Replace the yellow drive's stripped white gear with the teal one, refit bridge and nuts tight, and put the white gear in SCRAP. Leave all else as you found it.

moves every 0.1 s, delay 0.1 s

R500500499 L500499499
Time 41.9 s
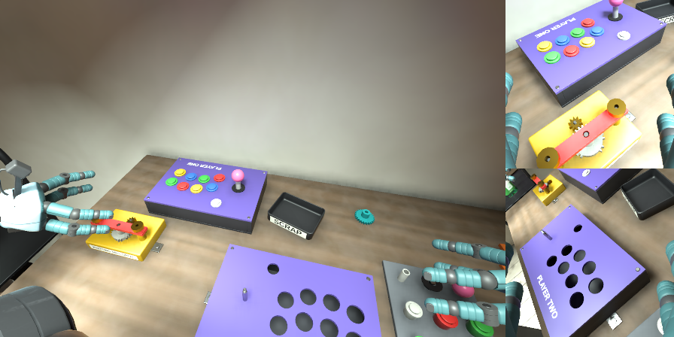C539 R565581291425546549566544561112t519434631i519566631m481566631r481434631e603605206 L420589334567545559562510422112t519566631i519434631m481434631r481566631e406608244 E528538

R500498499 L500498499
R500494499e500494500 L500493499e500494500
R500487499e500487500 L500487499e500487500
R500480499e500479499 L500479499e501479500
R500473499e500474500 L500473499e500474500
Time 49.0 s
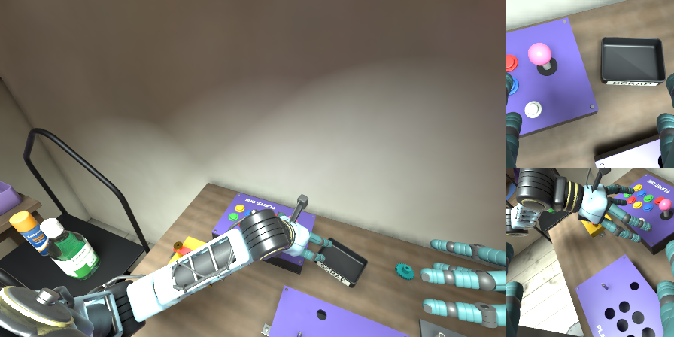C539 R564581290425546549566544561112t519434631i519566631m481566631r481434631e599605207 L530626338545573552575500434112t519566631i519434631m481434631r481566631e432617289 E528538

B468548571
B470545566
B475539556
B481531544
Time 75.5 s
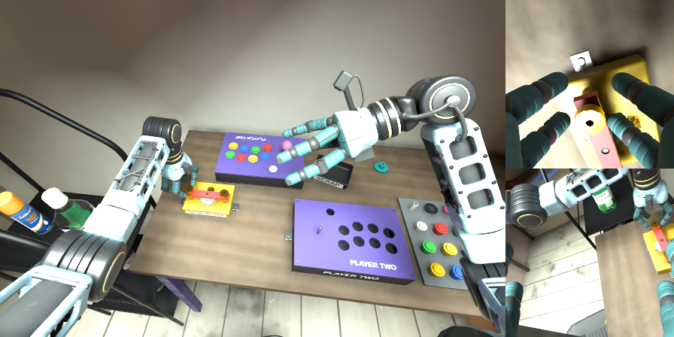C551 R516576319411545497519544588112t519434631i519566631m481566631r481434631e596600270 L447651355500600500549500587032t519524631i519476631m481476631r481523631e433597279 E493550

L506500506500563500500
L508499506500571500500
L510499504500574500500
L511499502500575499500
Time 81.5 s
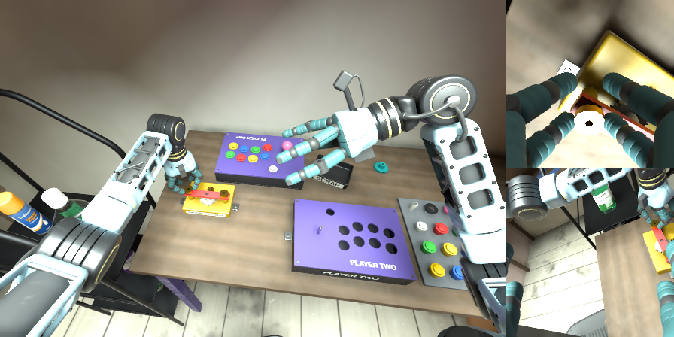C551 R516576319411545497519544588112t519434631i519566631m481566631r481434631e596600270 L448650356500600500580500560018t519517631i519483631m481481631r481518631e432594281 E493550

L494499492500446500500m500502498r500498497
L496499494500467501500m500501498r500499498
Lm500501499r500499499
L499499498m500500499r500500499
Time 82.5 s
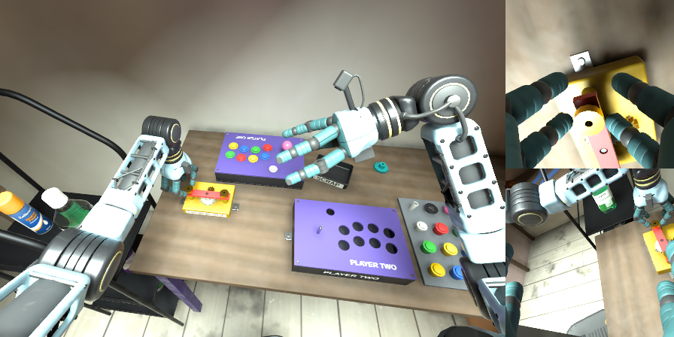C551 R516576319411545497519544588112t519434631i519566631m481566631r481434631e596600270 L447650354500600500542500591032t519524631i519476631m481477630r481523630e433597279 E493550

L500500499500506500500
L502500502500526500500
L504499505500549500500
L507499506500567500500
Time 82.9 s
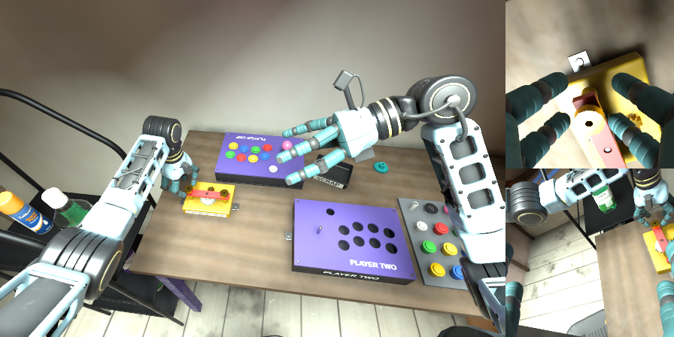C551 R516576319411545497519544588112t519434631i519566631m481566631r481434631e596600270 L447650355500600500561500580032t519524631i519476631m481476631r481524631e433596280 E493550

L509499506500575500500
L511499503500578499500
L511499501500579499500
L512499498500580499500
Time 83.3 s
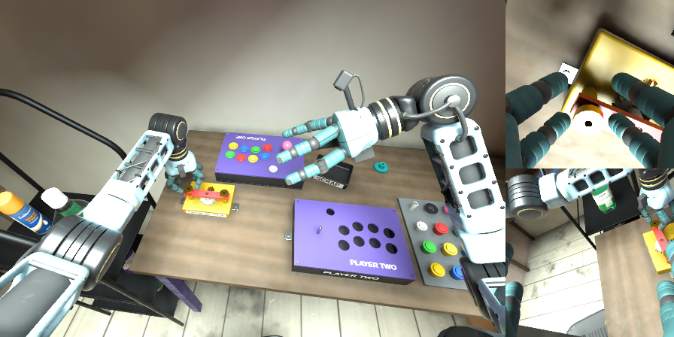C551 R516576319411545497519544588112t519434631i519566631m481566631r481434631e596600270 L451650357500600500599500510032t519524631i519476631m481476631r481524631e433592282 E493550

L511499496500580500500e494493503
L510499493500581500500
L508500491500581500500
L507499489500580499500
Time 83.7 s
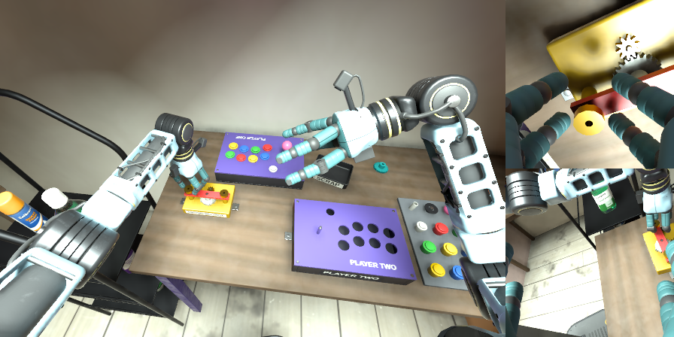C551 R516576319411545497519544588112t519434631i519566631m481566631r481434631e596600270 L454650356499600500572501431032t519524631i519476631m481476631r481524631e430591283 E493550

L505500487499580499500
L503499486499580499500
L500500486499580500500
L497500486500580500500
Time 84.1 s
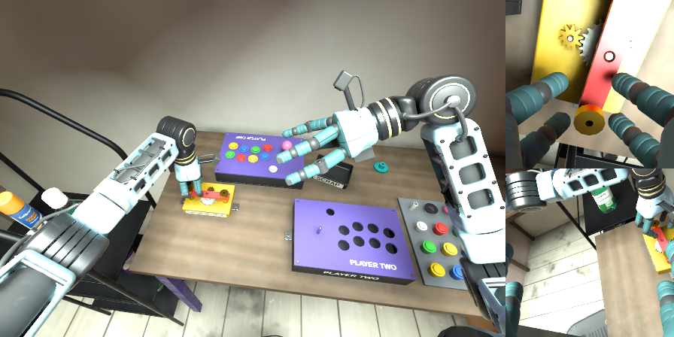C551 R516576319411545497519544588112t519434631i519566631m481566631r481434631e596600270 L456650352500600500494500400032t519524631i519476631m481476631r481524631e426592281 E493550

L495500487500580500500
L492499488499581500500
L490499490499581500500e481491499
L489499492499580500500e482489501
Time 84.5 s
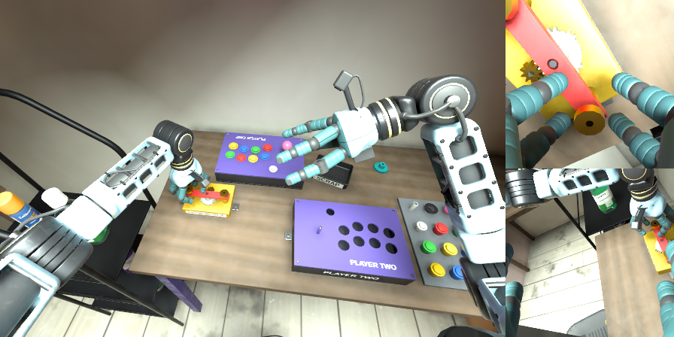C551 R516576319411545497519544588112t519434631i519566631m481566631r481434631e596600270 L454650349499600500420500440032t519524631i519476631m481476631r481524631e419591280 E493550

L488499495499580500500
L487500497499580500500
L487499500499580500500
L488500503500580500500
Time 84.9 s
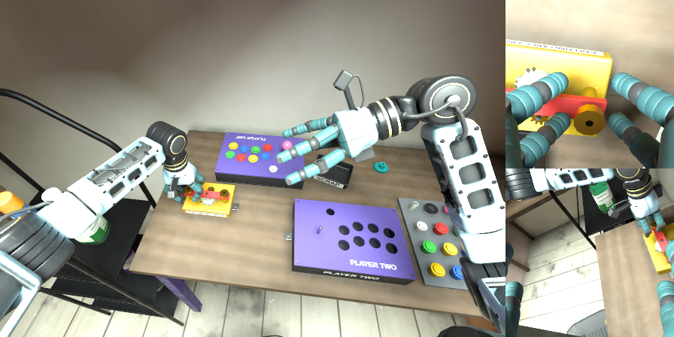C551 R516576319411545497519544588112t519434631i519566631m481566631r481434631e596600270 L450650348500600500402500522032t519524631i519476631m481476631r481524631e415588280 E493550

L489499506500580500500
L491499508500581500500
L492499509500581500500
L495499510500581500500
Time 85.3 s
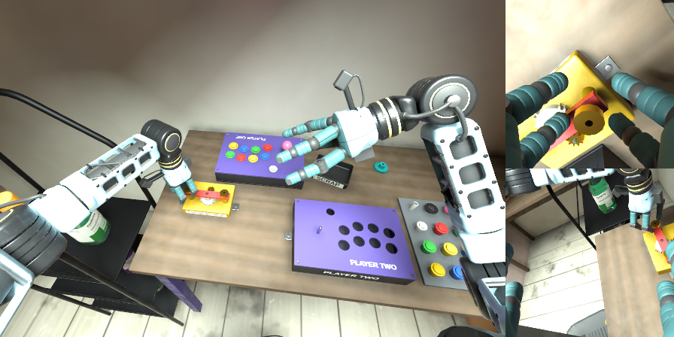C551 R516576319411545497519544588112t519434631i519566631m481566631r481434631e596600270 L447650350500600500453500588032t519524631i519476631m481476631r481524631e414584282 E493550

L497499510500576500500t500495500i500505500m500505500r500496500
L499499507500555500500
L499499503500527500500t500495500m500505500
L500499497500491500500t500497500i500504500m500504500r500496500
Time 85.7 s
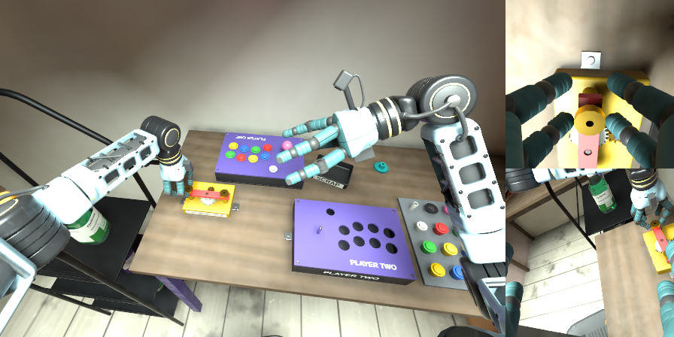C551 R516576319411545497519544588112t519434631i519566631m481566631r481434631e596600270 L446650353500600500517501599023t519519631i519480631m481480631r481521631e416582284 E493550

L500499492501460500500t500493497i500512496m500512496r500489496
L501499489501440500500t500483492i500526488m500527487r500474488e493505494
L502500488500430500500t500479489i500532481m500535480r500466481
L504499489500427500500t500488494i500519489m500530484r500470485
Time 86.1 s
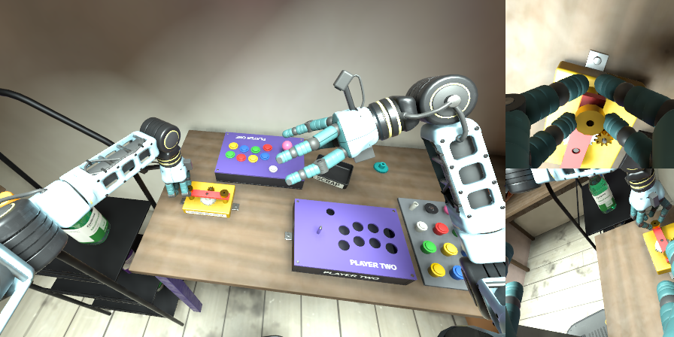C551 R516576319411545497519544588112t519434631i519566631m481566631r481434631e596600270 L447650351500600500467500594000t519508626i519497625m481483630r481518630e414584282 E493550

L506499489500426500500t500510505i500486506m500500501r500499501
L508499491500426500500t500511505i500485506
L509499492500426500500m500500501r500499501
L511500495500425500500r500497501
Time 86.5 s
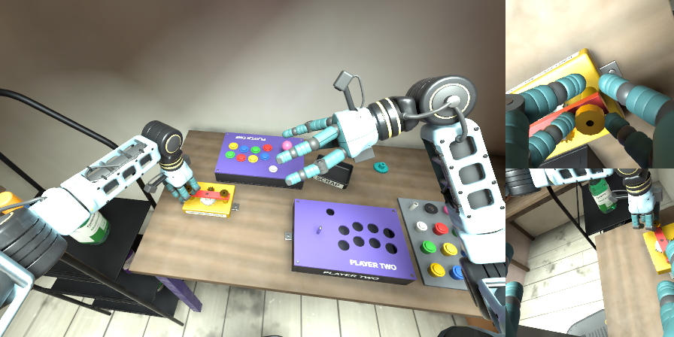C551 R516577319411545497519544588112t519434631i519566631m481566631r481434631e596600270 L449650348500600500410500543016t519517631i519485630m481481632r481520631e414587280 E493550

L512500497500425500500i500497501
L512500500500425500500t500499500i500499501m500503499r500496500
L511500502500426500500m500504499
L510499504500426500500r500495498e516505503
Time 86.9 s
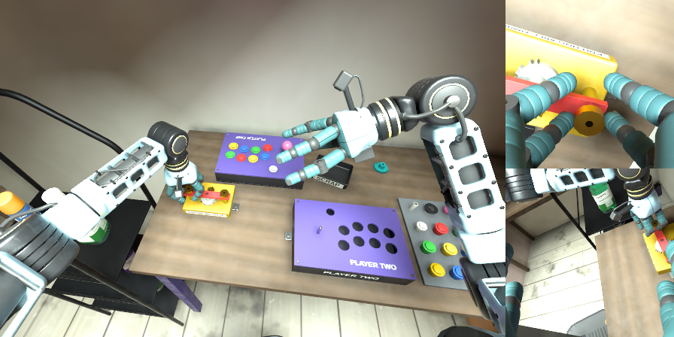C551 R516577319411546497519544588112t519434631i519566631m481566631r481434631e596600270 L453650348500600500406499465019t519517631i519482631m481480632r481520633e418590280 E493550

L509500506501426500500m500505498e516503504
L507500508501425500500r500494498
L505500509501425500500m500506498r500494498
L502499510500425500500
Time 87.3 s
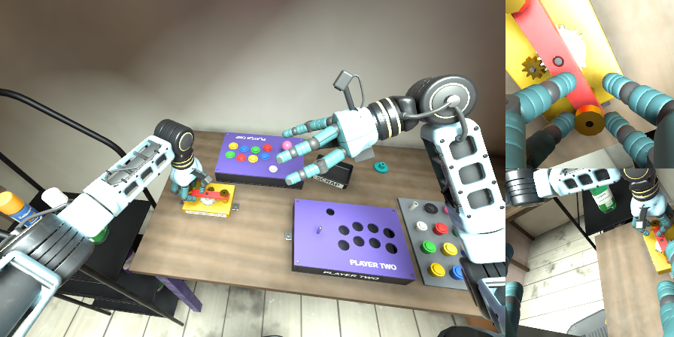C551 R516576319411545497519544588112t519434631i519566631m481566631r481434631e596600270 L455650350500600500460500408019t519517631i519482631m481481631r481519632e423591281 E493550

L500499510500426500500
L498499510501426500500m500507498r500493497
L496499510501426500500
L494499508501426500500
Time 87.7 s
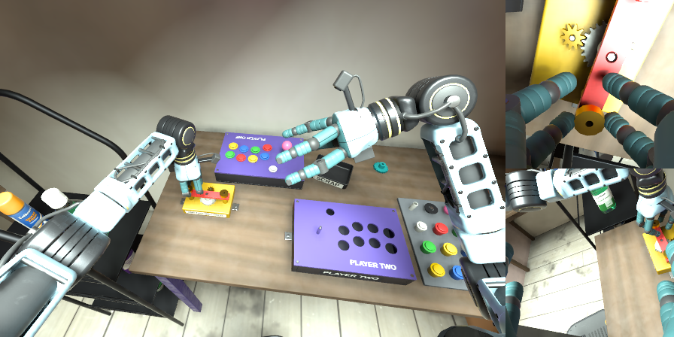C551 R516576319411545497519544588112t519434631i519566631m481566631r481434631e596600270 L455650354500600499538499408019t519517631i519482631m481481631r481519632e428591282 E493550

L492499507501425500500m500508498r500492497
L490499505500425500500
L489500504500426501500m500509498e506498502
L489500501500432501500r500492498e503499501
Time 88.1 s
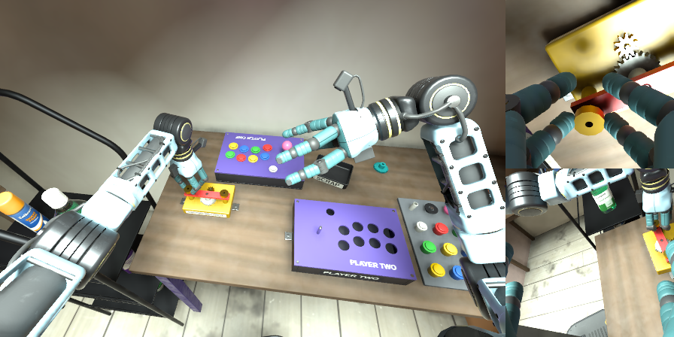C551 R516576319411545497519544588112t519434631i519566631m481566631r481434631e596600270 L453650356500600500593499463019t519517631i519482631m481481632r481519631e432591283 E493550

L490499500500437501500
L490498498501441500500m500509497r500491498
L491498496501444500500m500509497
L491498495500447500500m500510497r500490497
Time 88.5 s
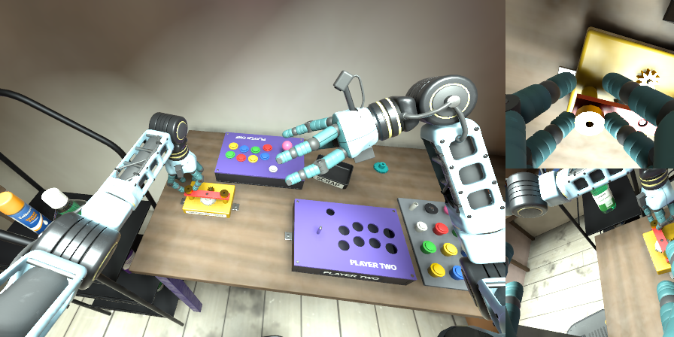C551 R516576319411545497519544588112t519434631i519566631m481566631r481434631e596600270 L450650357500600500596500529019t519517631i519482631m481481632r481519632e432593282 E493550

L492498495500450500500
L494498494500455500500
L495496494500460501500m500510496r500489496
L496495494500467501500
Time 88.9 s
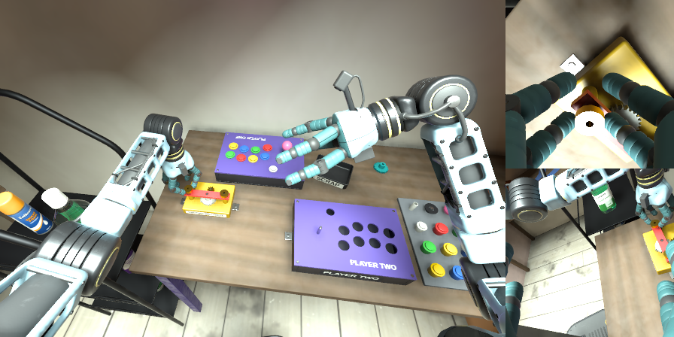C551 R516577319411545497519544588112t519434631i519566631m481566631r481434631e596600270 L448650355500600500570500572019t519517631i519482631m481481632r481519632e432595280 E493550

L497494496500474500500m500511496
L498494496500482500500r500489496
L499494497500489500500
L499495498r500488496
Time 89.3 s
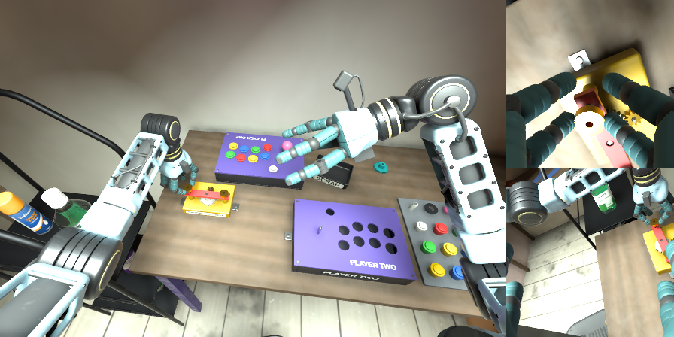C551 R516577319411545497519544588112t519434631i519566631m481566631r481434631e596600270 L447648355500600500551500586019t519517631i519482631m481481631r481519631e432597279 E493550

Lm500512496
hold
hold
hold
L503496495500513500500m500513496r500487496
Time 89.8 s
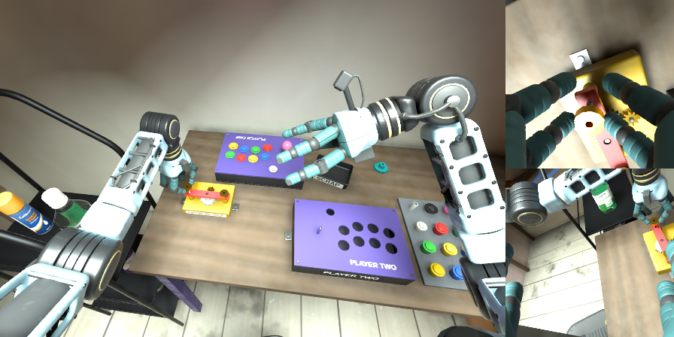C551 R516576319411545497519544588112t519434631i519566631m481566631r481434631e596600270 L447647355500600500549500587019t519517631i519482631m481481631r481518631e432596279 E493550

L506493490500527500500m500513495
L510493484500544500500e488505494
L512494480500556500500e484506492
L515497476499565500500m500514495
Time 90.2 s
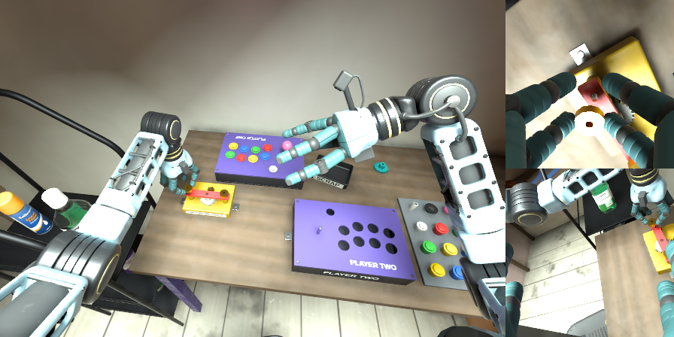C551 R516577319411545497519544588112t519434631i519566631m481566631r481434631e596600270 L449646352500600500572500569019t519517631i519482631m481482631r481519631e429598277 E493550

L517498473499569500500r500486495
L519499471499573500500
L520500469499575499500
L519502466499576499500r500485495e479503489
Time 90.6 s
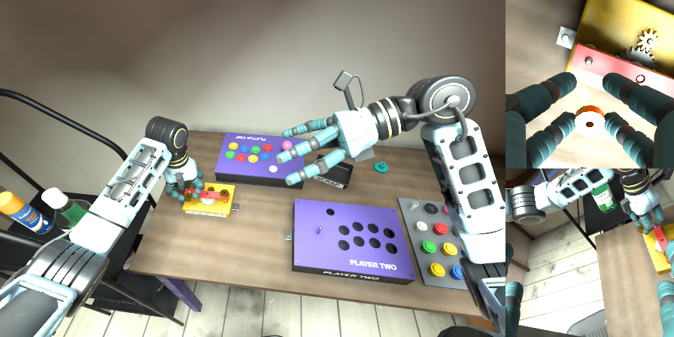C551 R516576319411545497519544588112t519434631i519566631m481566631r481434631e596600270 L454645344499600500600501502019t519517631i519482631m481482631r481519631e424601273 E493550

L518504465499577499500m500514495e477501489
L516508463499577499500
L515513463499577500500
L512518466499577500500m500515495r500485494
